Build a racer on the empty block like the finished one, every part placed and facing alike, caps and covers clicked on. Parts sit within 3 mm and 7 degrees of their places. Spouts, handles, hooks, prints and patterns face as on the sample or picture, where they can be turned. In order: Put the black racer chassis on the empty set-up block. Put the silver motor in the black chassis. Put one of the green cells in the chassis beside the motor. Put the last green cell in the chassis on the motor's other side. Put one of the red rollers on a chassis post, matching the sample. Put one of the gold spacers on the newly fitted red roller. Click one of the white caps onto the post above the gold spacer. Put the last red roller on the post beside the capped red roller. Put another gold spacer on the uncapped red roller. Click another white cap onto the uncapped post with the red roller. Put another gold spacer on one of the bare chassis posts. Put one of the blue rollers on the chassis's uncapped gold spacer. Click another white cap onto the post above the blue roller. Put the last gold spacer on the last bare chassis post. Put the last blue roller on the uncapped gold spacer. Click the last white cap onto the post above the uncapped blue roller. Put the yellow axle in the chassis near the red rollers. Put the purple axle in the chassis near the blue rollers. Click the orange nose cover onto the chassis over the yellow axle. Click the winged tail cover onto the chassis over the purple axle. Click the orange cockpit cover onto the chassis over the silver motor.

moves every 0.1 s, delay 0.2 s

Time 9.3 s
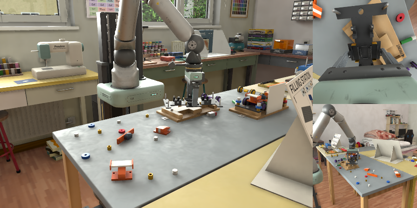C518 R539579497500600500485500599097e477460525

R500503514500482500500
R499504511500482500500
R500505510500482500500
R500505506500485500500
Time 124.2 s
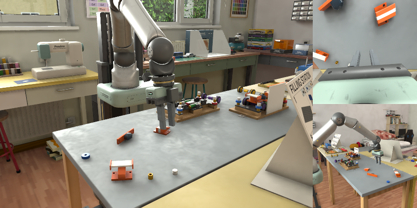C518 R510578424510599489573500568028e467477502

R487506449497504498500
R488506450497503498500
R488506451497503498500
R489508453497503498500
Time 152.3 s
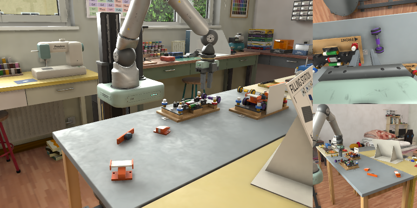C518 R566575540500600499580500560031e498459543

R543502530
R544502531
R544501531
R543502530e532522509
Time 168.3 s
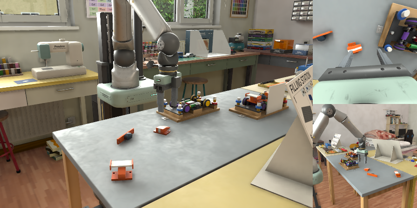C518 R511578461500600500557500582073e465465515

R498509494e496507491
Re497503496
R500500500500500500500
hold
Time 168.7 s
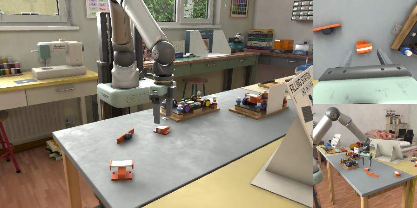C518 R508583455500600500551500586073e464468511

hold
R500508500500499500500
R501516500500498500500
R501521499
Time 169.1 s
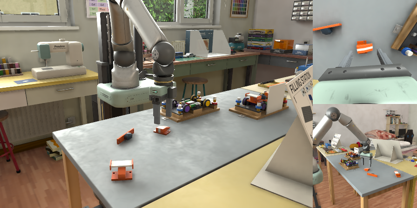C518 R508583455500600500550500586073e464469510

R501520500
R500515500
R499510500
R500505500
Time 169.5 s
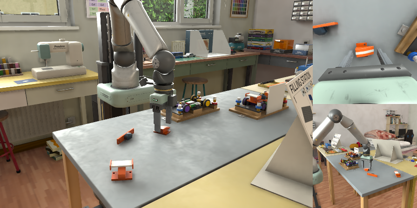C518 R508591455500600500549500587073e465472507

hold
hold
R500500500500500500460
R500500500500500500460
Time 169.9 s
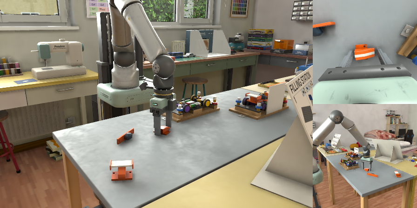C518 R508594455500600500549500587073e466473505

R500500500500500500460
R500500500500500500490
R500500500500500500490
R500500500500500500490
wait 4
R501488501500501500500
R503476504500503500500
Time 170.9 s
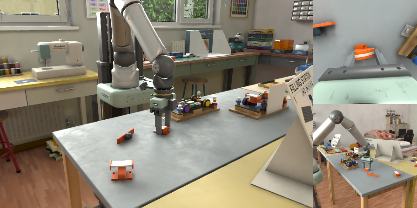C518 R508594455500600500549500587056e466473505

R508466512500505500500
R514463520500507500500
R522468530500507500500
R527478538500507500500
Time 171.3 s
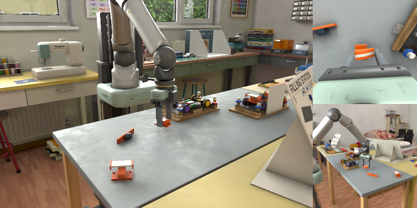C518 R511583459500600500554500584056e466465514

R530487541501507501500
R530491542501506500500
R530494542500506500500
R530494543500506500500
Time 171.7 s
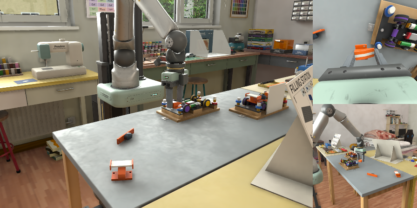C518 R521574473500600500562500579056e471460523

R531493542500506500500e511494516
R531493542501506500500
R530494542501506500500
R531497542500506500500
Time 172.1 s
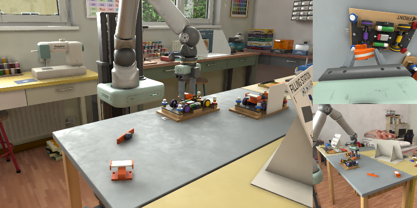C518 R534571492500600499569501573056e476456532

R529505541500507499500
R526514536500507499500
R518519524500506500500
R509519513500504500500
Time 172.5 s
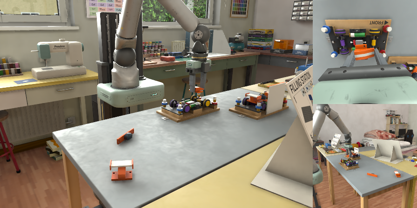C518 R547571510500600500576500565056e483455538

R503513505
hold
hold
hold
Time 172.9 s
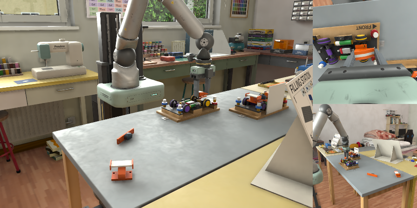C518 R552578517500600500580500560056e489457537

hold
R500502500
R500504500
R500505500
R500505500
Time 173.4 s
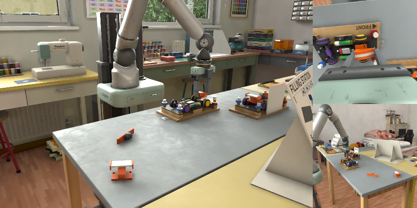C518 R552579517500600500580500560056e490458536

R500505500
R500505500
R500507500
R500510500
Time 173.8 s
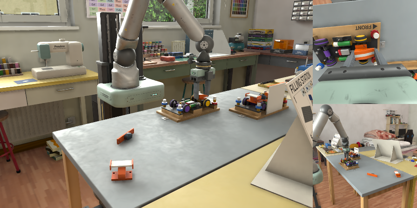C518 R553580517500600500580500560056e491458535

R499514500
R499517500
hold
hold
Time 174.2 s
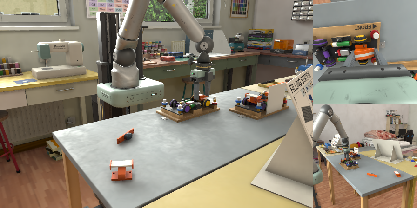C518 R553581517500600500580500560056e491459535

R499509499
R499502500
R499500500
R499500500500500500511
hold
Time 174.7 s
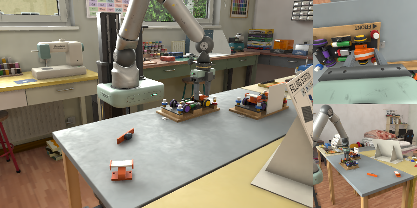C518 R553581517500600500580500560056e491459535

hold
hold
hold
hold
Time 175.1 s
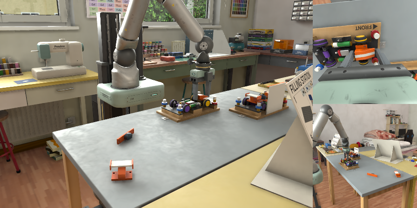C518 R552581517501600500580500560067e491458535

R500490500
R499481497500501500500
R492480485500503500500
R483486471500505500500
R477493459499506500500
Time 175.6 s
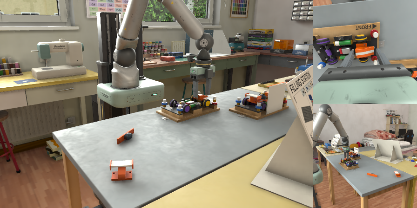C518 R552577517501600500580500560067e489457537

R474498454499505500503e485502486
R473501451499505499500
R472502451499505499500
R473502452499506500500
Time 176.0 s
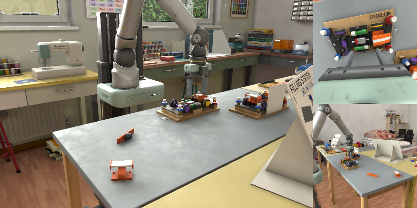C518 R542573498501600499585500553070e480456533

R473502451499506500503
R473502451499506500500
R473502451499506500500
R473502452499505500500
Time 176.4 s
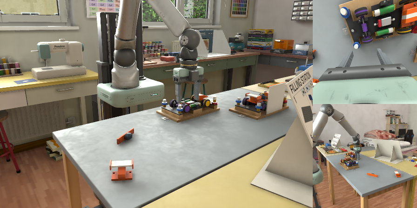C518 R531574479501600498589500546073e477459527

R472502452499505500500
R473502452499506499500e488514477
R473502451498506499503e487516477
R473502451498506500500
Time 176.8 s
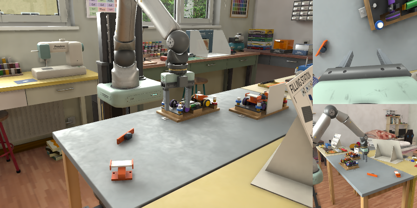C518 R519574458501600497592500539073e473464518

R473502452499506500500
R473502451499506500500
R472503451499506500500
R473502452498505500500
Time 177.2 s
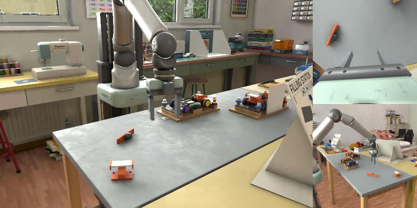C518 R506575434502600495596500529076e468474505

R473502452498505500500
R473502452499506500500
R473503451499506500500
R473503452498505500500
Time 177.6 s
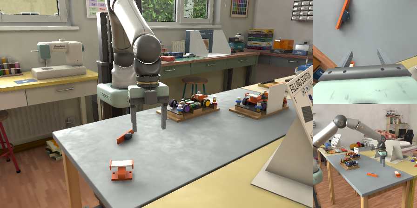C518 R496576415501600493598500522076e466483497

R474504454498504500500
R480507463499504500500
R486508474499504500500
R493504487
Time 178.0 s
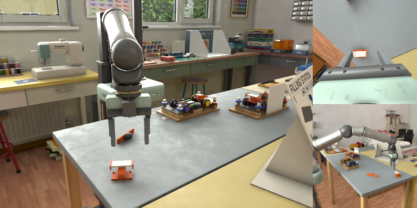C518 R484577394501600492599500514076e465502485

R498501495499501500500
hold
R501500500
hold
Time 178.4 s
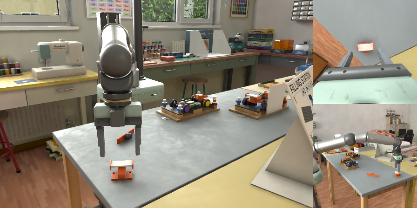C518 R480580387501600492599500511076e466515481

hold
hold
R500506500
R501514500
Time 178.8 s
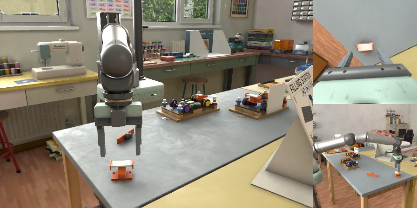C518 R480580387501600492599500510076e466514481

R501518500500499500500
R500517500
R500513500
R500509500
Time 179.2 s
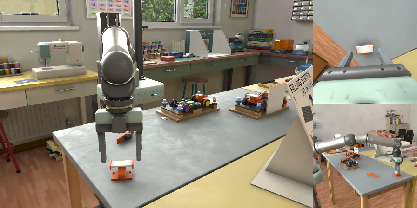C518 R481585387501600492599500511076e465516481

R500504500
hold
R500500500500500500460
R500500500500500500460
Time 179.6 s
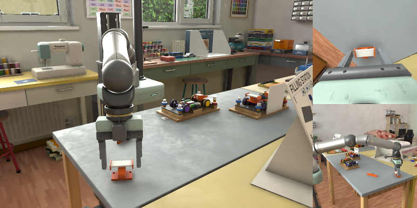C518 R480589387501600492599500511076e465517480

R500500500500500500460
R500500500500500500490
R500500500500500500490
R500500500500500500490
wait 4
R501496501500497500500
R503492505500492500500
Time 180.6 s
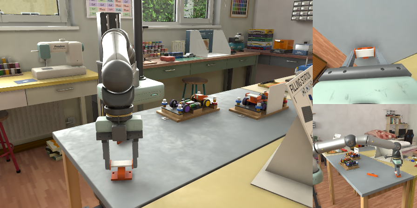C518 R480589387501600492599500511058e465517480

R506490513500487500500
R509490523500484500500e488461513
R513489534500483500500
R517489542500482500500
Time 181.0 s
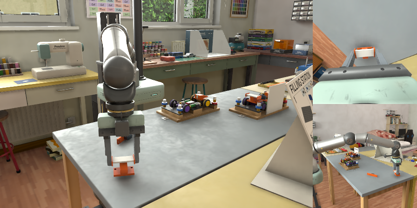C518 R482586391502600492597500525058e463506484

R518491542500482500500
R516492539501482500500
R514493536501482500500
R514494535501481500500
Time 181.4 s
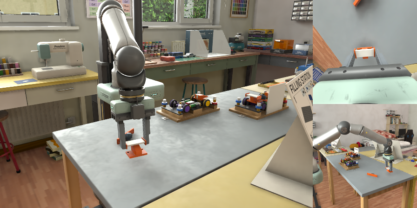C518 R488582406504600491588501548058e460491491

R515494535501481500500
R515494535500482500500
R514493535500482500500
R514493535501482500500
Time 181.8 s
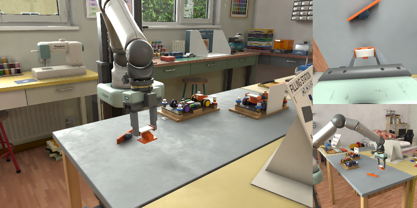C518 R495579422506600494571500571058e458480499

R514493535501482500500
R514493536501481500500
R514493535500481500500e494487515
R515494535500482500500e495488515
